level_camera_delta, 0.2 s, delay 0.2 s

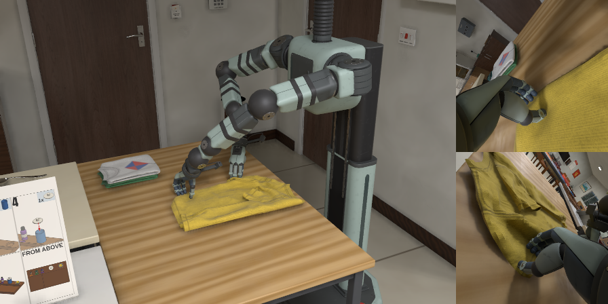R 23 818 1607, 0 100 -1, -23 -1 -97, 27, tips 12 19 104, 18 59 105, 3 59 105, -10 60 102. L -169 819 1484, -1 100 -1, 64 0 -76, 28, tips 13 -18 104, 18 -60 104, 3 -59 105, -10 -61 103. Base. Camera 832, -1 41 91, 100 3 0

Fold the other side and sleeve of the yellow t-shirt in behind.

R500503501501500500490t500505500i500494500m500493500r500494500 L501503499500500499472t504465486i499520495m500510497r500506500 B500500500
